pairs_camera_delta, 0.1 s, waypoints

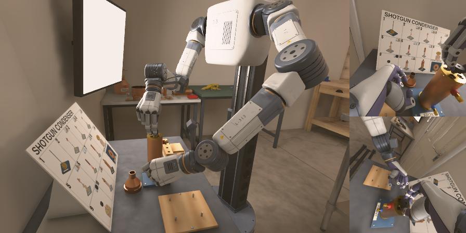R -76 50 692, -2 95 31, -15 31 -94, 16, tips 14 30 125, 25 62 125, 6 59 124, -11 43 56, -22 42 51. L -64 176 639, -32 38 87, 92 -10 38, 11, tips 18 -28 107, 18 -66 108, 6 -43 74, -10 -40 66, -21 -39 59. Base. Camera 464, 3 -95 -31

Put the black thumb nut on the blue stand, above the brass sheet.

R: position x=-2 y=+2 z=-3 rotation rx=-0.3 ry=+1.0 rz=+0.5 grip=-14 thumb thumb_x=+6 thumb_y=+20 thumb_z=-6 index index_x=-3 index_y=-11 index_z=-3 middle middle_x=+0 middle_y=-2 middle_z=+0 ring ring_x=+0 ring_y=+0 ring_z=+0 little little_x=+0 little_y=+0 little_z=+0 | L: position x=-1 y=+1 z=+1 rotation rx=+0.0 ry=+0.0 rz=-0.2 grip=+1 thumb thumb_x=+0 thumb_y=+0 thumb_z=+0 index index_x=+0 index_y=+0 index_z=+0 middle middle_x=+0 middle_y=+0 middle_z=+0 ring ring_x=+0 ring_y=+0 ring_z=+0 little little_x=+0 little_y=+0 little_z=-1 | base forward=+0 left=+0 turn_left=+0.0
